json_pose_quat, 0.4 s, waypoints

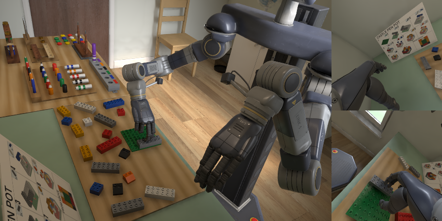R 414 -224 60, -2 -9 -100, 21 97 -9, 47, tips 15 21 124, 25 82 126, 6 83 129, -10 40 66, -21 39 60. L 547 187 288, 0 0 -100, -100 0 0, 96, tips 15 12 123, 21 -106 124, 4 -106 125, -13 -107 122, -28 -104 102. Base. Camera 962 393 718, -61 -57 -55, -74 67 12
{"right": {"position": [0.414, -0.224, 0.060], "rotation": [0.007, -0.105, -0.993, 0.046], "gripper": 0.047, "thumb": [0.015, 0.021, 0.124], "index": [0.025, 0.082, 0.126], "middle": [0.006, 0.083, 0.129], "ring": [-0.010, 0.040, 0.066], "little": [-0.021, 0.039, 0.060]}, "left": {"position": [0.547, 0.187, 0.288], "rotation": [0.000, 0.707, -0.707, -0.001], "gripper": 0.096, "thumb": [0.015, 0.012, 0.123], "index": [0.021, -0.106, 0.124], "middle": [0.004, -0.106, 0.125], "ring": [-0.013, -0.107, 0.122], "little": [-0.028, -0.104, 0.102]}, "base": [0.000, 0.000, 0.000]}

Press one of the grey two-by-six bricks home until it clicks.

{"right": {"position": [0.414, -0.226, 0.042], "rotation": [0.006, -0.106, -0.993, 0.048], "gripper": 0.038, "thumb": [0.014, 0.021, 0.124], "index": [0.024, 0.074, 0.125], "middle": [0.006, 0.073, 0.125], "little": [-0.022, 0.039, 0.060]}}
